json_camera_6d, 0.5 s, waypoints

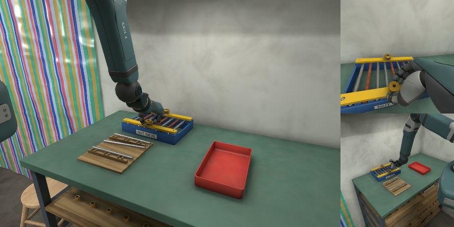R -86 29 830, -27 61 74, 88 -15 45, 32, tips 15 24 124, 23 71 125, 6 71 125. Base. Camera 393, 0 -93 -36
{"arm": {"position": [-0.086, 0.029, 0.830], "rotation": [-0.386, -0.775, 0.501, 0.882, -0.150, 0.447], "gripper": 0.032, "thumb": [0.015, 0.024, 0.124], "index": [0.023, 0.071, 0.125], "middle": [0.006, 0.071, 0.125]}, "base": [0.000, 0.000, 0.000]}

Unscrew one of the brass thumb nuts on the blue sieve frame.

{"arm": {"position": [-0.086, 0.029, 0.829], "rotation": [-0.385, -0.775, 0.501, 0.882, -0.150, 0.447], "gripper": 0.008, "thumb": [0.017, 0.050, 0.116], "index": [0.023, 0.054, 0.122], "middle": [0.006, 0.054, 0.121]}, "base": [0.000, 0.000, 0.000]}
